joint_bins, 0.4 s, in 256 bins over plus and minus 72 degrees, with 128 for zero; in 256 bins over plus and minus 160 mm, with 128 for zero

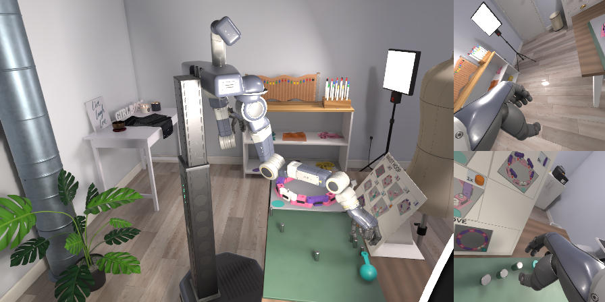R joints 5 22 61 81 -15 -55 -6, 378 -564 88, 0 1 -100, 50 -87 -1, 44, tips 15 17 124, 24 76 126, 6 76 125, -10 40 66, -21 39 60. L joints 33 13 39 109 27 -103 -59, 303 470 212, 0 0 -100, -100 -8 0, 49, tips 15 -15 124, 21 -79 125, 4 -79 125, -12 -79 122, -28 -81 109. Torso joints 693. Base. Camera -400 -1278 849, 31 87 -38, 94 -35 -4

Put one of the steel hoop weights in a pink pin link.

128 128 128 127 128 129 128 118 128 128 128 128 128 128 128 128 128 128 128 128 128 128 128 128 128 128 128 128 128 128 130 128 128 128 128 128 128 128 128 128 128 128 128 128 128 128 128 128 128 128
